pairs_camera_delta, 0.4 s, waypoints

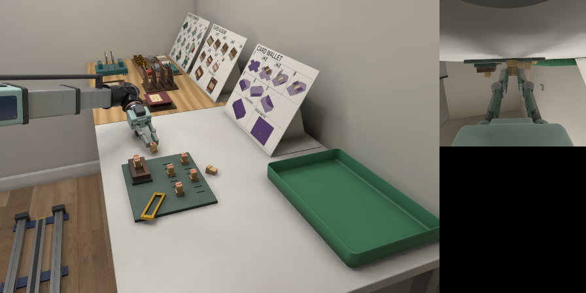R -226 -18 1154, 47 73 -49, 86 -26 44, 18. Base. Camera 1367, -2 -88 -47

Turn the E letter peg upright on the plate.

position x=+0 y=+7 z=+4 rotation rx=+0.0 ry=+0.1 rz=+0.0 grip=-9 | base forward=+0 left=+0 turn_left=+0.0
